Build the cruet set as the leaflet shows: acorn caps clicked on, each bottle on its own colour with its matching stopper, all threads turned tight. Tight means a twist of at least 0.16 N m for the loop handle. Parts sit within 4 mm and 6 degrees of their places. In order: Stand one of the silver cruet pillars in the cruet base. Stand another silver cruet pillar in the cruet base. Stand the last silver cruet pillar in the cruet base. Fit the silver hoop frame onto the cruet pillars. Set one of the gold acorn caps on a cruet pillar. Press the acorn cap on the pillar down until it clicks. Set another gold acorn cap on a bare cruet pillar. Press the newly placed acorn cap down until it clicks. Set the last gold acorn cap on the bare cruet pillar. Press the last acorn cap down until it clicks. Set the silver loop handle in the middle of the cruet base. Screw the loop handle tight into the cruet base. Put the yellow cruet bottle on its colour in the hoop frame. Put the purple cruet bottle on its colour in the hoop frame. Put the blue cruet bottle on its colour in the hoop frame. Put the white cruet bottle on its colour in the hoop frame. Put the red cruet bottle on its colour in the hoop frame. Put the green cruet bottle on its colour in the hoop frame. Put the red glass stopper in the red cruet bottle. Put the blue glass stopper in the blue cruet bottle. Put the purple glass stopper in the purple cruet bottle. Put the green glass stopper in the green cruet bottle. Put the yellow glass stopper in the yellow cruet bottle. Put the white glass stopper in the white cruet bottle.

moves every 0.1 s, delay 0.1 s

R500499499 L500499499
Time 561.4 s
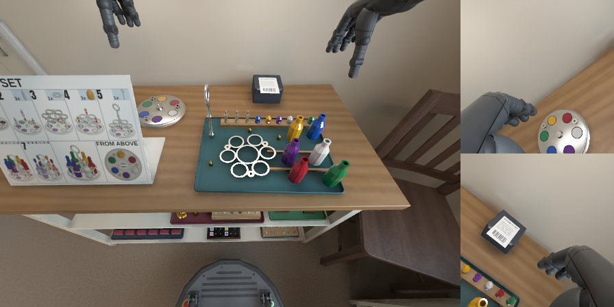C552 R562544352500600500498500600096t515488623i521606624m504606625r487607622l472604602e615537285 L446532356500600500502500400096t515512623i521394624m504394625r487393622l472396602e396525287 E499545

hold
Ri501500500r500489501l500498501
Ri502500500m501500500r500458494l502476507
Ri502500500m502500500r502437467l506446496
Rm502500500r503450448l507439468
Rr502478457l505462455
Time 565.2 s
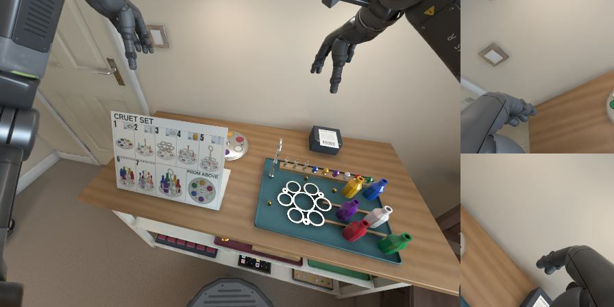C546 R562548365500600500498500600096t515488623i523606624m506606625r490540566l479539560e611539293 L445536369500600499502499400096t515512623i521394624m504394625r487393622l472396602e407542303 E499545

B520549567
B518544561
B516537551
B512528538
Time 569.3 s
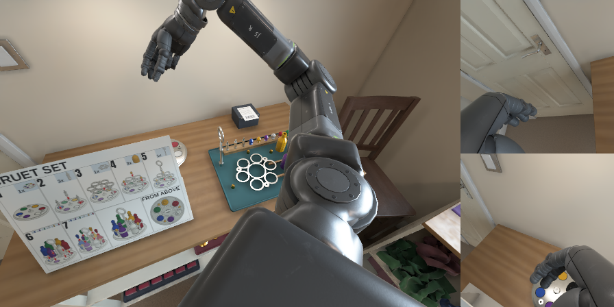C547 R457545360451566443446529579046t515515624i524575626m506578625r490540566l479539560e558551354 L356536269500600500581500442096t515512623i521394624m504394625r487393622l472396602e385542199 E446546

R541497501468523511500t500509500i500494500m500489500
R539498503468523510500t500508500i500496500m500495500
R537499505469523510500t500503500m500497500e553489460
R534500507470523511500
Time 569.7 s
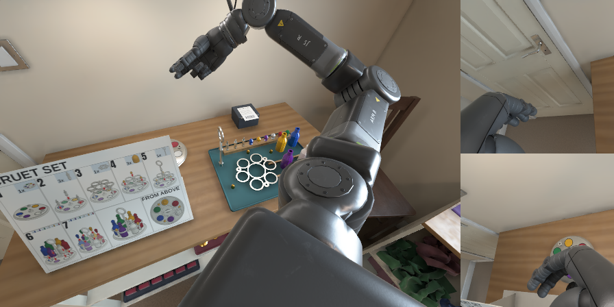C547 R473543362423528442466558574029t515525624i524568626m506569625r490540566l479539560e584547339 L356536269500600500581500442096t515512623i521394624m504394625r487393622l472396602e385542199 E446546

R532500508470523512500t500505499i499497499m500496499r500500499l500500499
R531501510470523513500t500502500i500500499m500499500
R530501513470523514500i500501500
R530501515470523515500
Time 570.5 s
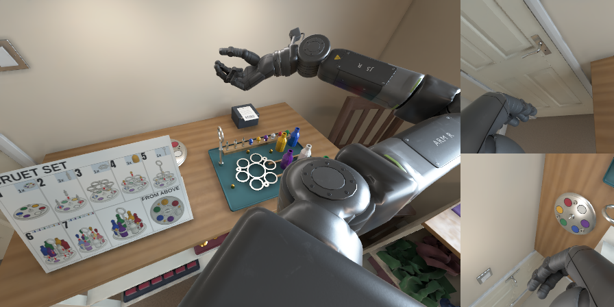C547 R497542376407464506467590527026t515526624i524568625m506567625r490540566l478539559e604544312 L356535269500600500581500442096t515512623i521394624m504394625r487393622l472396602e385542200 E446546

R532505518473521520500
R533506519473521521500
R533508519473521521500
R534511519474520522500
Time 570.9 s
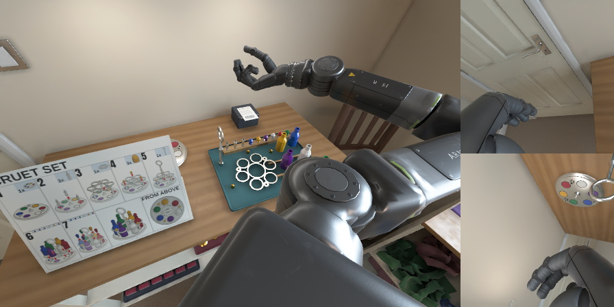C547 R514544387433450556442581503026t515526624i524568625m506567625r490540566l478539559e609547299 L356535269500600500581500442096t515512623i521394624m504394625r487393622l472396602e385542200 E446546

R533512518474520523500
R533514517474520524500
R531516515475519524500
R529519513475519525500
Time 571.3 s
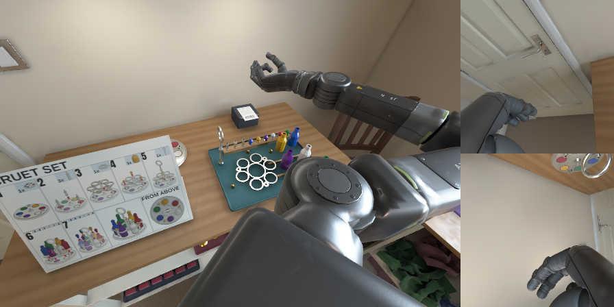C547 R530551396470461587417556497026t515526624i524568625m506567625r490540566l478539559e611551293 L356535269500600500581500442096t515512623i521394624m504394625r487393622l472396602e385542200 E446546

R527521512475519526500
R525522511475519526500
R522524509475518526500
R518525507475518526500
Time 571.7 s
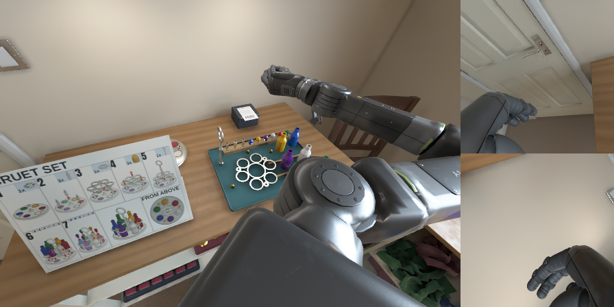C547 R543563402506493600402521507026t515526624i524568625m506567625r490540566l478539559e611555291 L356535269500600500581500442096t515512623i521394624m504394625r487393622l472396602e385542200 E446546

R514526506475518526500
R508526504475518526500
R504526501475518527500
R498525498475517526500
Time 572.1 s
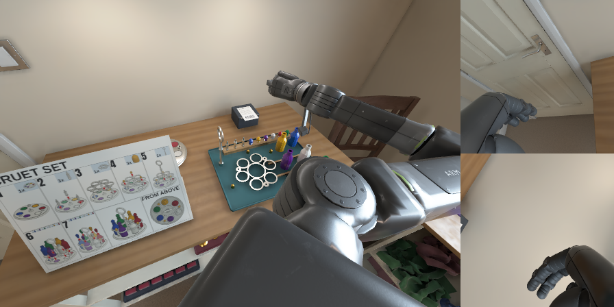C547 R548576403526536590406489531026t515526624i524568625m506567625r490540566l478539559e610558295 L356535269500600500581500442096t515512623i521394624m504394625r487393622l472396602e385542200 E446546

R494524497474517525500
R487522494474517525500
R482521491473517525500e493505523
R476519487472517524500e491504526
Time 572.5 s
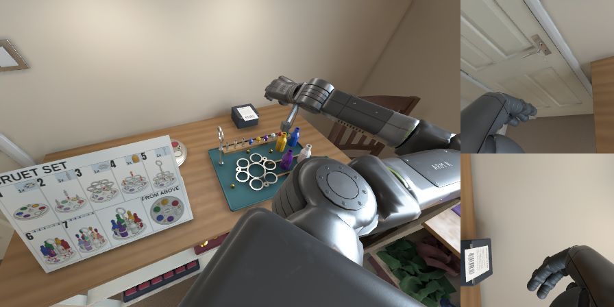C547 R544588400524575561424475560026t515526624i524568625m506567625r490540566l478539559e608560303 L356535269500600500581500442096t515512623i521394624m504394625r487393622l472396602e385542200 E446546

R471517484470517522500e490502528
R466513479469517520500e488498531
R465509476470516518500e487497529
R470506477475513513500e487498525
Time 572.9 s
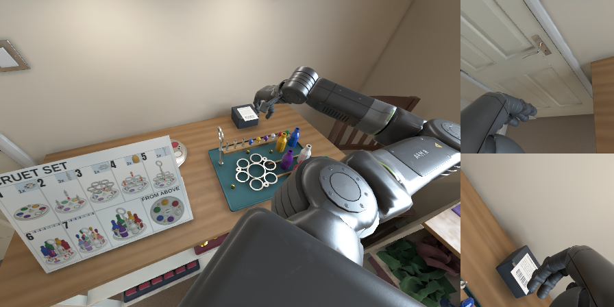C547 R530595390507598517449489585026t515526624i524568625m506567625r490540566l478539559e603559315 L356536269500600500581500442096t515512623i521394624m504394625r487393622l472396602e385542199 E446546

R479501482482508508500
R489500489490504504500
hold
hold
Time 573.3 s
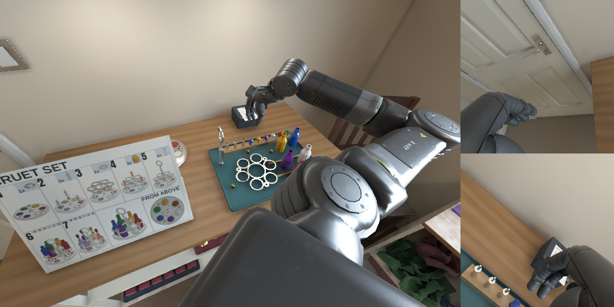C547 R524596384500600500456500590026t515526624i524568625m506567625r490540566l478539559e600559319 L356536269500600500581500442096t515512623i521394624m504394625r487393622l472396602e385542199 E446546

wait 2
R499499499
R497504503
R495514510
R493526516500499500500
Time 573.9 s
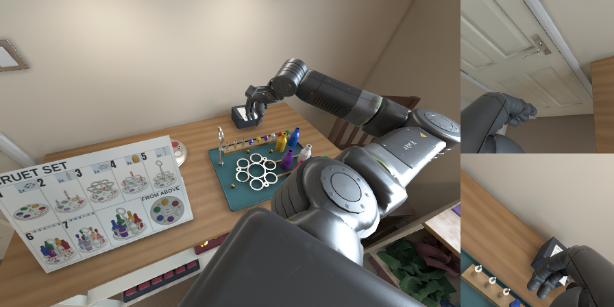C547 R524598386500600500456500590026t515526624i524568625m506567625r490540566l478539559e599558321 L356536269500600500581500442096t515512623i521394624m504394625r487393622l472396602e385542200 E446546

R491536519500498500500
R490541520500497500500e489499516 Le500499500
R491542519501497500500e487500517 Le501499500
R492539516501498500500e487499517
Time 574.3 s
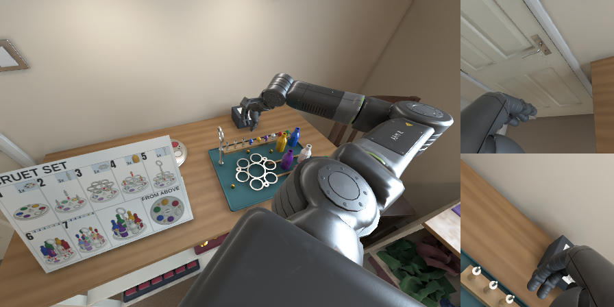C547 R520613394500600499453501588026t515526624i524568625m506567625r490540566l478539559e595557327 L356535269500600500581500442096t515512623i521394624m504394625r487393622l472396602e385541199 E446546

R494531512e488496515
R497523506e492500509
R498509502
hold
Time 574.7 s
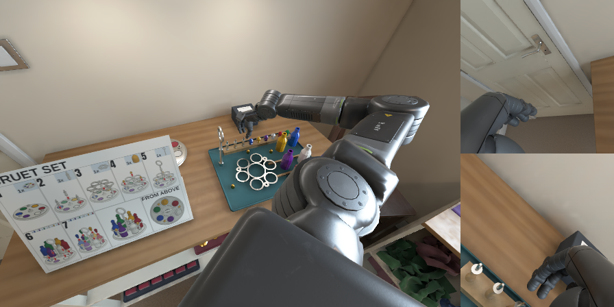C547 R518626398500600500452500588026t515526624i524568625m506567625r490540566l478539559e591557332 L356535269500600500581500442096t515512623i521394624m504394625r487393622l472396602e385542199 E446546

hold
R500498499
R500498499500499500500
R499504500
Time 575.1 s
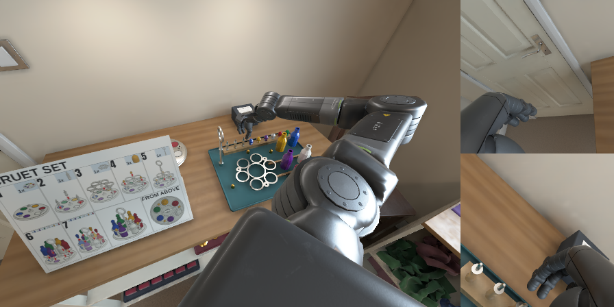C547 R518626398500600500452500588026t515526624i524568625m506567625r490540566l478539559e591557332 L356535269500600500581500442096t515512623i521394624m504394625r487393622l472396602e385542200 E446546

R499516500
R499524499
R500526499
R499518499
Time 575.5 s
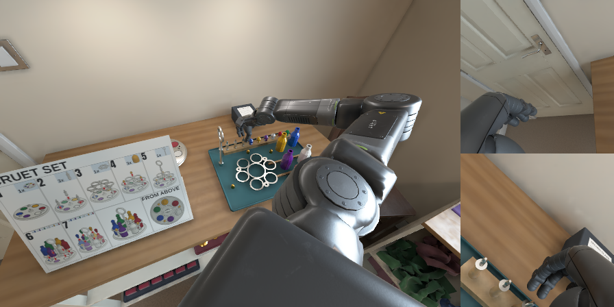C547 R518634398500600500451500587026t515526624i524568625m506567625r490540566l478539559e589556335 L356535269500600500581500442096t515512623i521394624m504394625r487393622l472396602e385542200 E446546

R500508499
hold
hold
hold
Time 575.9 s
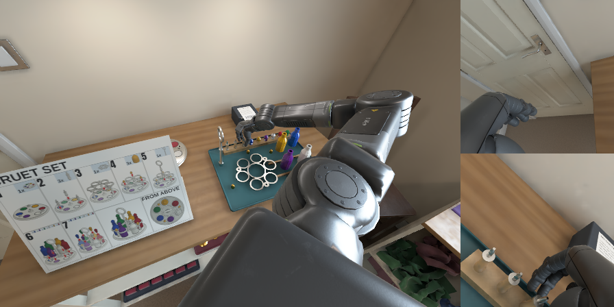C547 R518637398500600500451500587026t515526624i524568625m506567625r490540566l478539559e588556335 L356535269500600500581500442096t515512623i521394624m504394625r487393622l472396602e385542200 E446546

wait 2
R499498499
hold
R499498499
R499498499
hold
Rt500503500i500497500m500497500
Rt500505500i500495500m500495500
Rt500505500i500495500m500495500
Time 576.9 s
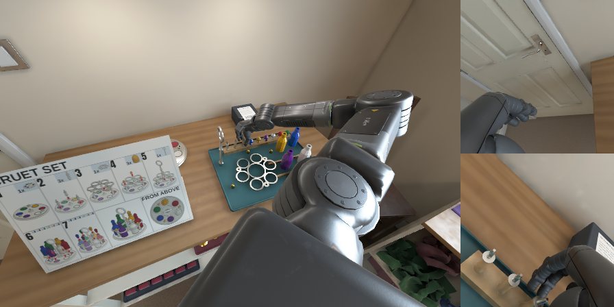C547 R518637398500600500451500587023t515528624i524566626m506565625r490540566l478539559e588556335 L356535269500600500581500442096t515512623i521394624m504394625r487393622l472396602e385542199 E446546

Rt500505500i500495500m500495500
Rt500504500i500495500m500495500
Rt500504500i500494500m500495500
Rt500504500i500494500m500495500
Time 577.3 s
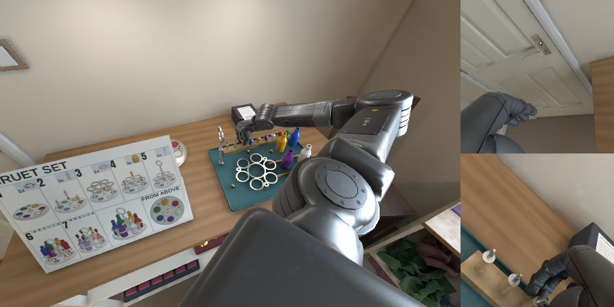C547 R518637398500600500451500587011t515534624i524560626m506559626r490540566l478539559e588556335 L356535269500600500581500442096t515512623i521394624m504394625r487393622l472396602e385542199 E446546

Rt500505500i500494500m500494500
Rt499500500i500494500m500500499
Rt500504498i500498499m500498498
Rt500508497i499498498m500496497r500500499l501500499
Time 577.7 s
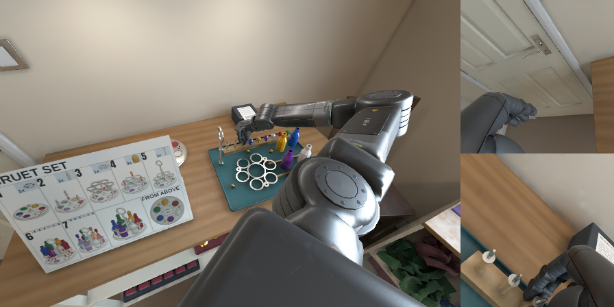C547 R518637398500600500451500587005t515535625i524553626m506557626r490540566l478539559e588556335 L356535269500600500581500442096t515512623i521394624m504394625r487393622l472396602e385542200 E446546

Rt501511496i499498498m500494497r500500497l501500497
R500498499t500508498i499498499m500495498
R500496499r500500497l501500497
R500494499r500500497
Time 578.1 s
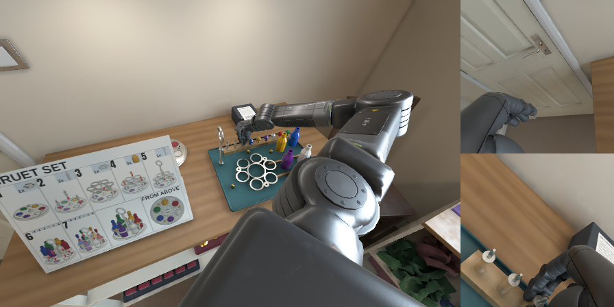C547 R518637398500600500451500587003t516537624i524553625m506557625r490540563l479539556e588556335 L356535269500600500581500442096t515512623i521394624m504394625r487393622l472396602e385542199 E446546

R500492499m500494498l500500498
R499488499r500500497l500500498
R499475499
R497463499r500501498l500501498
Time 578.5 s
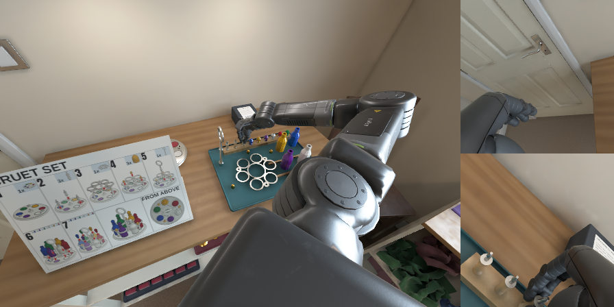C547 R517633398500600500451500587003t516537624i524554625m507557626r490540560l479539554e590556334 L356535269500600500581500442096t515512623i521394624m504394625r487393622l472396602e385542199 E446546

R486458498500498500500e501503498
R472461498500497500500
R458475499500495500500t500509497m499493497r500501498l500501499
R449490499500493500500t500510497i499497499
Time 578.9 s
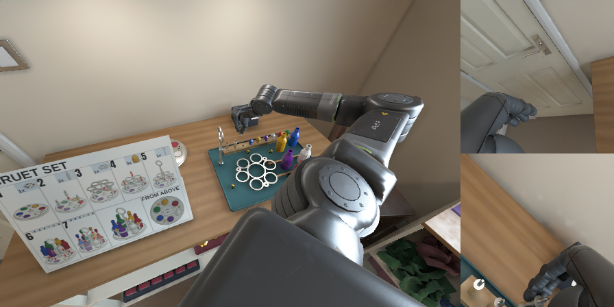C547 R510617398500600500449500586003t516537624i524553625m507557626r490541558l479540552e586556337 L356535269500600500581500442096t515512623i521394624m504394625r487393622l472396602e385542200 E446546

R445501499500492500500l500501499
R445505498500491500500t500509497r499501499
R447507498500490500500t500506498i500498499m500494497
R447506497500490500500t500508498r500502499
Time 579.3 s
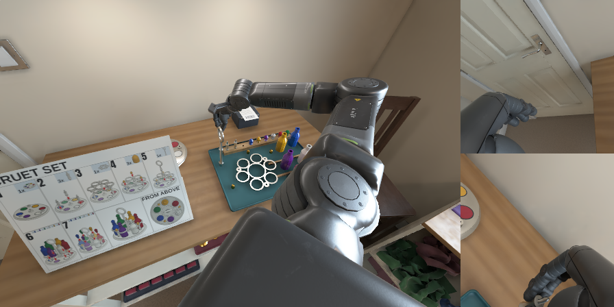C547 R487618398500600500438500579003t516537624i523554625m506556626r490542556l478542551e571552349 L356536269500600500581500442096t515512623i521394624m504394625r487393622l472396602e385542199 E446546

R446506497501489500500t500509497i499497499m500493497
R446505498501489501500t500511497e454494519
R447506498500490501500
R446505498500489501500m499492496
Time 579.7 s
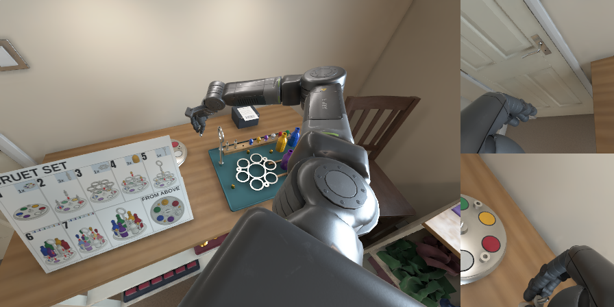C547 R464621397500600500427500568003t516537624i523554625m507556626r490543556l478542551e551550357 L356536269500600500581500442096t515512623i521394624m504394625r487393622l472396602e385542199 E446546

R447506497500489500500t499510496
R447505498501490500500
R447505498501491501500
R447506497501491501500
